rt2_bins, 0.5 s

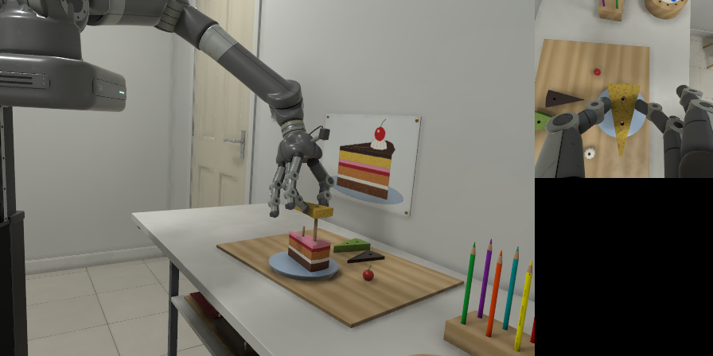R 590 147 177, 24 -43 -87, -85 -53 3, 37, tips 0 -33 176, 30 95 176, 0 28 178, -30 94 176. Base. Camera 403 -747 365, 8 99 -15, 100 -8 6

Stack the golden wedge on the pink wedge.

0 128 127 118 128 128 128 218 128 128 128 128 128 128 128 128 128 128 128 128 128 128 128
